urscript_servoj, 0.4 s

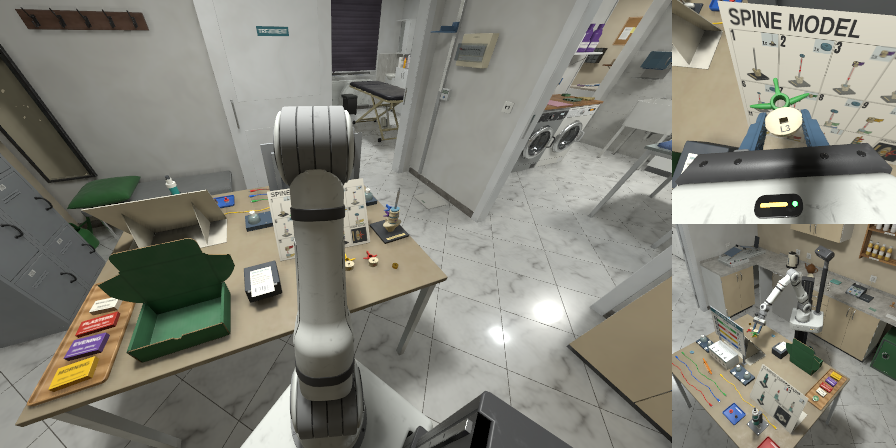R joints 48 20 117 79 20 80, 502 -387 221, 64 -22 -74, -33 -94 -1, 45. Torso joints 501. Base. Head -52 39. Camera -24 82 743, 47 -61 -63, -79 -61 0
servoj([0.8441, 0.3525, 2.0471, 1.3726, 0.3425, 1.3975])
rq_move(151)
set_torso([0.501])
set_base([0.000, 0.000, 0.0000])
set_head([-0.9098, 0.6865])

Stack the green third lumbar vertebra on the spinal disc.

servoj([1.0234, 0.3848, 1.9015, 1.0953, 0.4514, 1.6125])
rq_move(174)
set_base([0.000, 0.000, -0.0002])
set_head([-0.9121, 0.6867])
